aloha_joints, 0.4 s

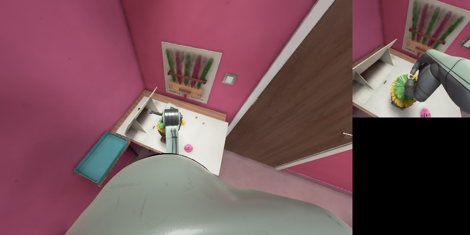R joints 13 5 137 3 -101 29, 540 -51 352, 19 29 -94, 84 -54 0, 7, tips 23 36 129, 25 71 131, 8 53 80, -14 50 71. Torso joints 803. Base. Head -14 55. Camera 100 -17 973, 56 -14 -82, -24 -97 0
[0.218, 0.083, 2.396, 0.052, -1.760, 0.506, 0.06, 0.023, 0.036, 0.129, 0.025, 0.071, 0.131, 0.008, 0.053, 0.080, -0.014, 0.050, 0.071, 0.803, 0.000, 0.000, 0.000, -0.245, 0.961]

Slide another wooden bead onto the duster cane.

[0.259, -0.022, 2.338, 0.128, -1.566, 0.507, 0.02, 0.023, 0.039, 0.128, 0.025, 0.069, 0.130, 0.008, 0.052, 0.081, -0.014, 0.050, 0.072, 0.803, 0.000, 0.000, 0.000, -0.246, 0.961]
